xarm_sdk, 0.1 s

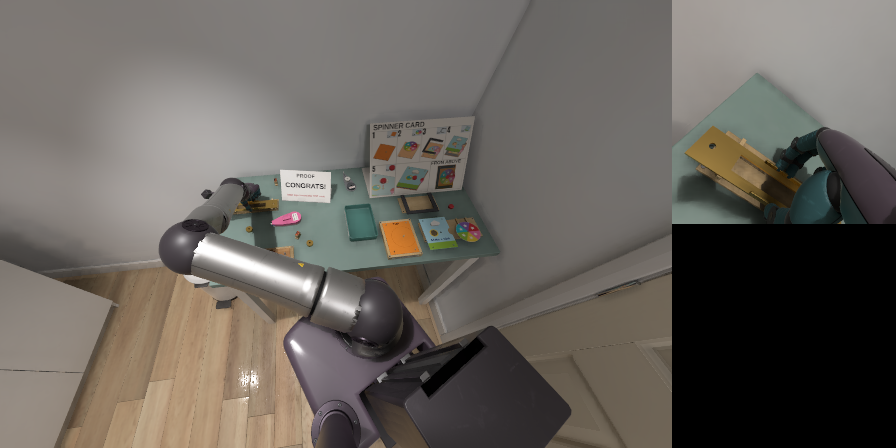R 711 88 32, 0 0 -100, 91 -42 0, 36, tips 15 21 124, 23 72 125, 6 72 125, -10 40 62, -21 40 56. Base. Head -32 56. Camera 4 117 794, 47 -30 -83, -53 -85 0
arm.set_servo_cartesian([710.7, 88.3, 31.5, -179.8, 0.0, 64.9])
arm.set_gripper_position(319)
arm.move_thumb(15.1, 20.7, 124.1)
arm.move_index(23.1, 71.8, 125.1)
arm.move_middle(5.9, 71.8, 124.9)
arm.move_ring(-9.8, 40.0, 61.9)
arm.move_little(-20.7, 39.6, 56.1)
base.move(0.0, 0.0, 0.0)
head.move(-32.2, 55.9)

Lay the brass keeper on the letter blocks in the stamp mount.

arm.set_servo_cartesian([705.1, 89.9, 67.5, -179.9, -0.1, 64.9])
arm.set_gripper_position(187)
arm.move_thumb(17.9, 52.0, 114.2)
arm.move_index(21.6, 55.7, 121.1)
arm.move_middle(5.5, 56.8, 119.9)
arm.move_ring(-9.8, 40.0, 58.9)
arm.move_little(-20.7, 39.4, 54.7)
